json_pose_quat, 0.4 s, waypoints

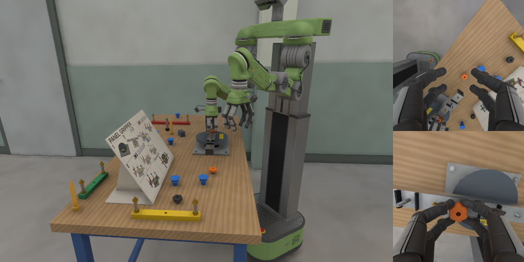R 463 12 123, 0 0 -100, -40 -91 0, 13, tips 19 -15 145, 18 15 145, -18 14 145, -18 -14 145. L 537 339 260, 0 0 -100, 100 7 0, 46, tips 18 31 146, 18 -31 146, -18 -31 146, -18 31 146. Base. Camera 1126 1099 572, -44 -84 -33, -88 47 -2
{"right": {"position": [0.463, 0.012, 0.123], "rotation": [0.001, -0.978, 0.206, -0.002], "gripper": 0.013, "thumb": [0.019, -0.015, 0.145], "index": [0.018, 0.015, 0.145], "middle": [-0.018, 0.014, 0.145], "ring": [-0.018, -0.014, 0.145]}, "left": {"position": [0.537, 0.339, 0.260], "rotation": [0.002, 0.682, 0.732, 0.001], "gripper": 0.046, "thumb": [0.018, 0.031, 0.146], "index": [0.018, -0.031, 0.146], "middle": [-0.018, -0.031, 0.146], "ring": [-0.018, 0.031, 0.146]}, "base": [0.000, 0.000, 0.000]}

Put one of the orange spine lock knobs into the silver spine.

{"right": {"rotation": [-0.001, -0.761, 0.649, -0.005], "gripper": 0.000, "thumb": [0.017, 0.003, 0.137], "index": [0.021, -0.010, 0.133], "middle": [-0.015, -0.009, 0.134], "ring": [-0.015, 0.010, 0.133]}, "left": {"position": [0.538, 0.338, 0.260], "index": [0.018, -0.031, 0.147], "middle": [-0.018, -0.031, 0.147], "ring": [-0.018, 0.031, 0.147]}}
